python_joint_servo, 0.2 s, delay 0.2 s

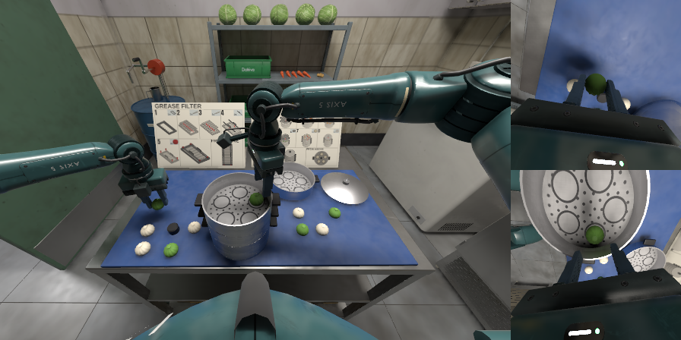R joints 108 18 -101 96 -74 83 -32, 431 -19 213, 0 1 -100, 95 30 0, 52. L joints 92 58 -105 97 -91 76 54, 473 319 87, 1 0 -100, 26 -96 0, 36. Torso joints 388. Base. Head 0 40. Camera 114 0 526, 77 0 -64, 0 -100 0
right.servo_j([1.879, 0.309, -1.760, 1.674, -1.286, 1.446, -0.559])
right.gripper.move(0.052)
left.servo_j([1.608, 1.020, -1.836, 1.689, -1.589, 1.330, 0.936])
left.gripper.move(0.036)
torso.move(0.388)
base.move(0.000, 0.000, 0.000)
head.move(-0.001, 0.698)

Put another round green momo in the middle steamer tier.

right.servo_j([1.896, 0.544, -1.813, 1.757, -1.301, 1.451, -0.620])
right.gripper.move(0.056)
left.servo_j([1.745, 0.917, -1.788, 1.760, -1.488, 1.470, 1.035])
left.gripper.move(0.034)
